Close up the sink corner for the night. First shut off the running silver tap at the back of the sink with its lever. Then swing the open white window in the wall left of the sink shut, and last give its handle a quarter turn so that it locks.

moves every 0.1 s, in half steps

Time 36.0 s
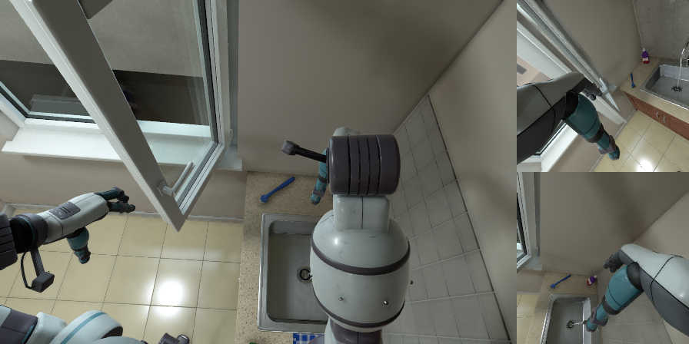C562 R548637322500600499548500588119t521486652i530630654m506630655e547667223 L422669295500600500452500412119t521514652i530370654m506370654e306666265

hold
R500506504t500503501i500497501m500496500
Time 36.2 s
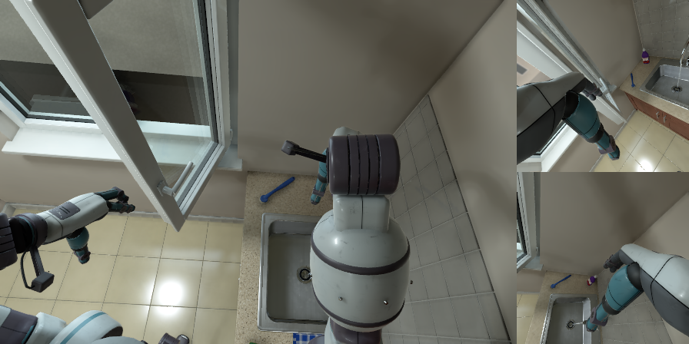C562 R548637322500600499548500588119t521486652i530630654m506630655e547667223 L422669295500600500452500412119t521514652i530370654m506370654e306666265

R500514513498498499500t500504501i500495501m500495500
R499532529496498496500t500505501m500495500
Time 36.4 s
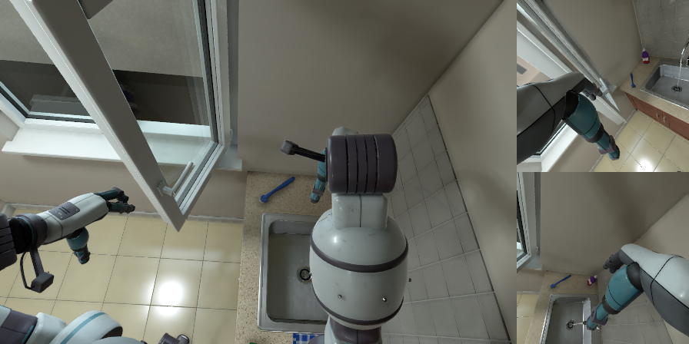C562 R548639323501600499547501588116t521490653i530625655m506626654e548667224 L422669295500600500452500412119t521514652i530370654m506370654e306666265

R499552547495496493500t500504501i500495500m500495500
R497576564493496492500t500506500i500496500m500495500
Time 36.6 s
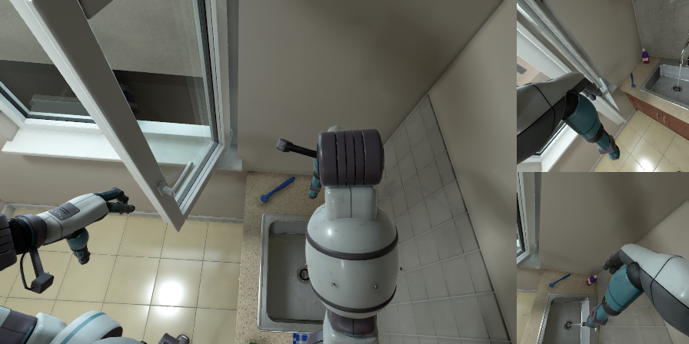C562 R547645328504600497546501589111t521492653i530623655m506624654e548669226 L422669294500600500452500412119t521514652i530370654m506370654e306666265

R497590572491494491500i500496500m500495500e513532533
R497598574492494489500t500504500i500496500m500495500
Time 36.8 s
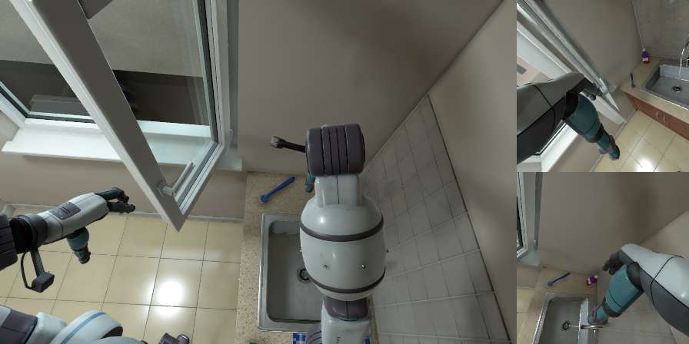C562 R547654335507600493544503590103t522496653i530620655m506620654e550673229 L422669295500600500452500412119t521514652i530370654m506370654e306666265

R496598572492496489500t500504500i500496500m500495500
R496600567494496490500t500505500i500496500m500495500
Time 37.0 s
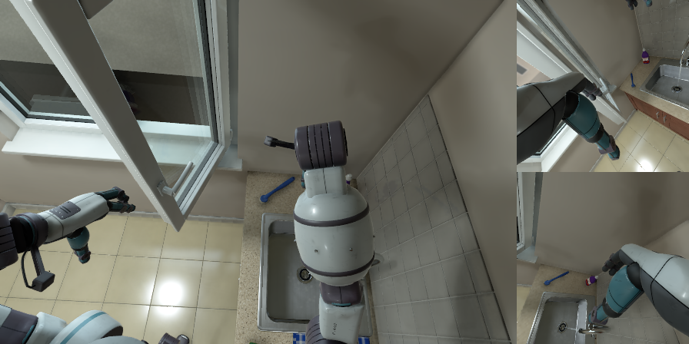C562 R547664342511599491544504590099t522498653i530617655m506617654e551676233 L422669295500600500452500412119t521514652i530370654m506370654e306666265

R494602566494496490500i500496500m500495500e514540529
R496606563496496489500t500504500i500496500m500495500e516538526
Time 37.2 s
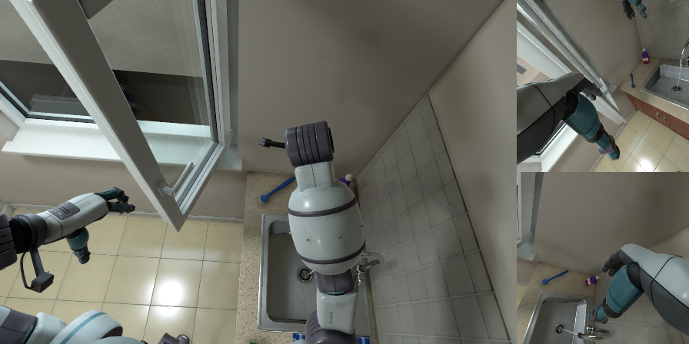C562 R547674349515598489542504591093t522501653i530615655m506614654e552680237 L422669295500600500452500412119t521514652i530370654m506370654e306666265

R494606562496496489500t500505500i500496500m500495500e515540523
R494610557498496490500i500496500m500495500e518544527
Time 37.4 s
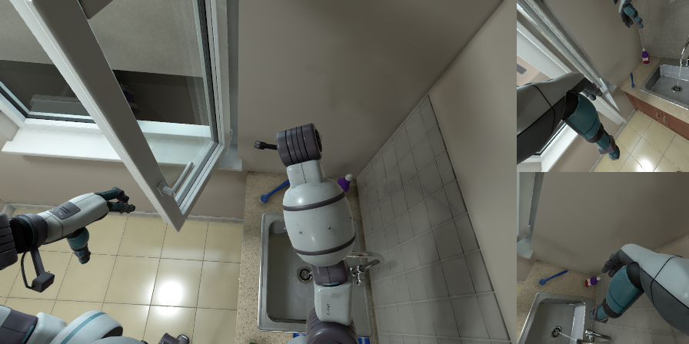C562 R546685354518598488541504591087t522504653i530612655m506611654e554684239 L422669295500600500452500412119t521514652i530370654m506370654e306666265

R493608555498496490500t500504500i500496500m500495500e517544524
R494612548500498491500t500504500i500496500m500495500e519544521
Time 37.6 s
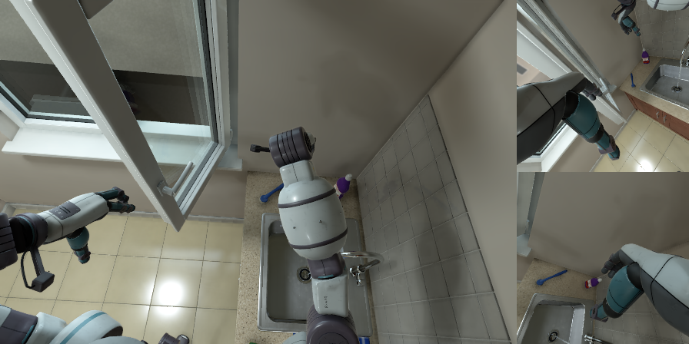C562 R546696360522597487540503592083t522506653i530610655m506608654e555688242 L422669295500600500452500412119t521514652i530370654m506370654e306666265

R495612547500498491500t500504500i500496500m500495500e517544520
R495614542500498491500t500504500i500496500m500495500e518546518
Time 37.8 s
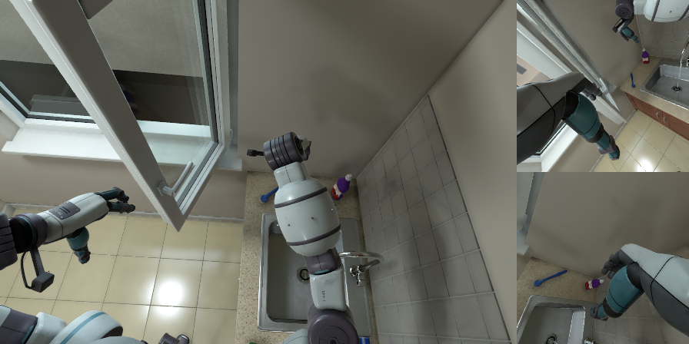C562 R545707364525596487540502592077t522508653i530607655m506605654e557693244 L422669295500600500452500412119t521514652i530370654m506370654e306666265

R494616539503498490500t500504500i500496500m500495500e518546518
R494616535503498490500t500504500i500496500m500495500e518544513
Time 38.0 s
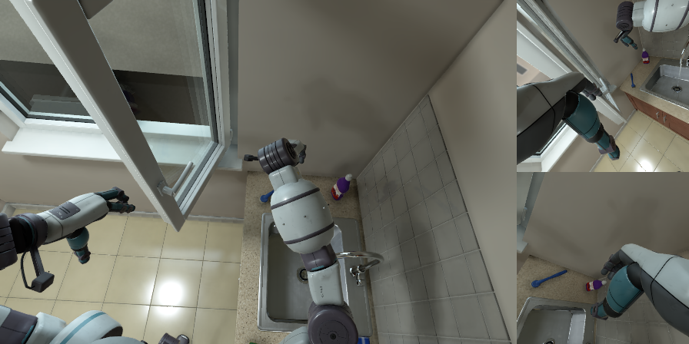C562 R545719368529595488539499592072t522511653i530605655m506602654e559697246 L422669295500600500452500412119t521514652i530370654m506370654e306666265

R494618530504498491500t500504500i500495500m500495500
R495618524504500491500t500504500i500495500m500495500
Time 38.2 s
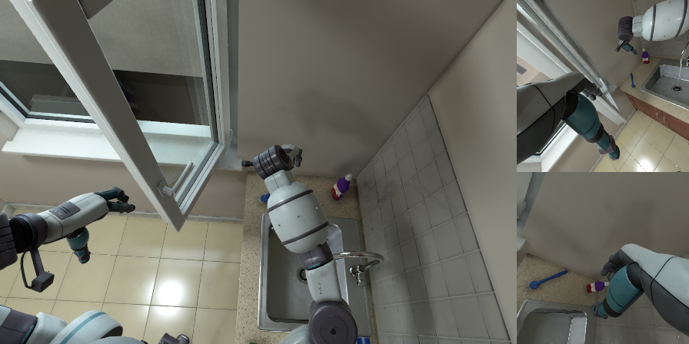C562 R544731371532594490539497592067t522513653i530602655m506599655e560702247 L422669295500600500452500412119t521514652i530370654m506370654e306666265

R495622520507500490500t500504500i500495500m500495500e520548510
R494622513507500490500t500504500i500495500m500495500e521546504
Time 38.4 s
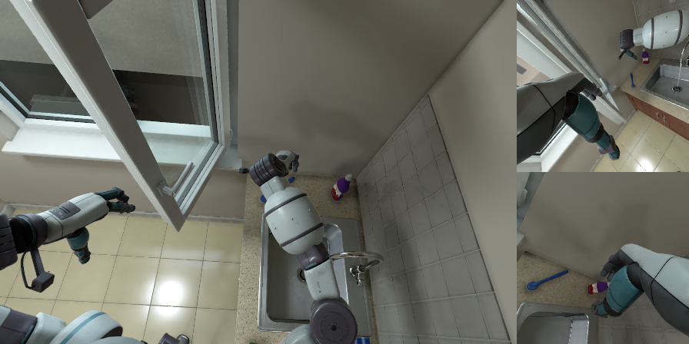C562 R544743373535593492539494592062t522515653i529599655m506596655e562707248 L422669295500600500452500412119t521514652i530370654m506370654e306666265

R495620506509500491500t500504500i500495500m500495500e523546498
R496622498509502491500t500504500i500495500m500495500e526554497
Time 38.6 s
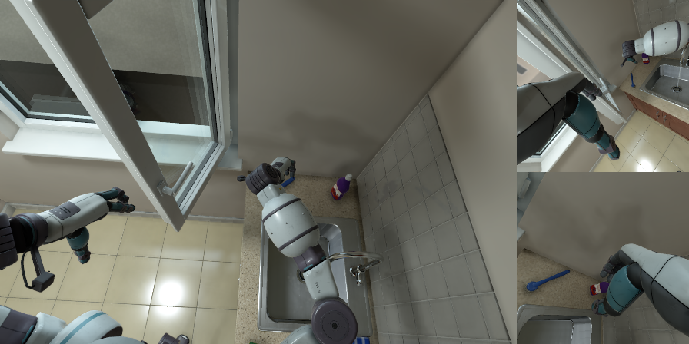C562 R544755374538592494539490592056t522517653i529596655m506593654e565712248 L422669295500600500452500412119t521514652i530370654m506370654e306666265

R496620494512502490500t500504500i500495500m500495500e525550495
R496624485512502490500t500504500i500495500m500495500e525550490
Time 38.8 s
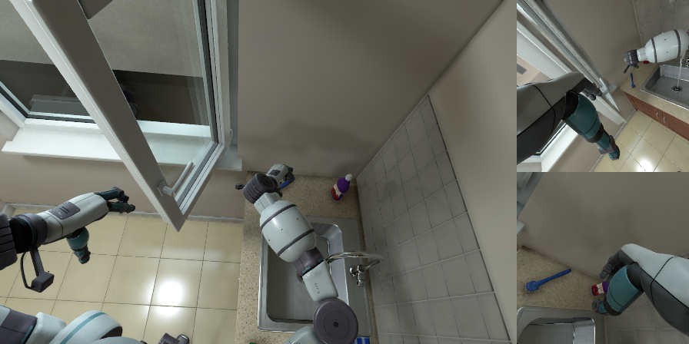C562 R543767373541591498539485591051t522520653i529593655m506590654e567717248 L422669295500600500452500412119t521514652i530370654m506370654e306666265

R499622475513502491500t500504500i500494500m500495500e526550488
R503614468516502490500t500505500i500494500m500495500e529552481
